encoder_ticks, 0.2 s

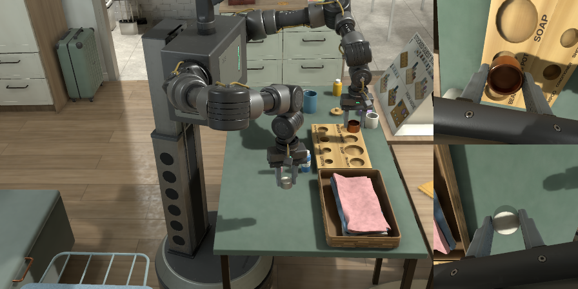R joints 118 47 -120 129 -71 8 -130, 419 -313 152, 0 0 -100, -87 -49 0, 37. L joints 102 17 -114 90 -70 12 91, 557 155 100, -1 0 -100, -95 -31 1, 48. Torso joints 726. Base. Camera 696 -1444 1081, -34 76 -56, 93 37 -6
3388,2581,677,3520,1240,2144,565,37,3211,2241,750,3073,1254,2184,3080,48,726,0,0,2048

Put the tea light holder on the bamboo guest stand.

3389,2582,677,3520,1240,2145,565,34,3192,2150,759,2970,1250,2204,3075,43,726,0,0,2048
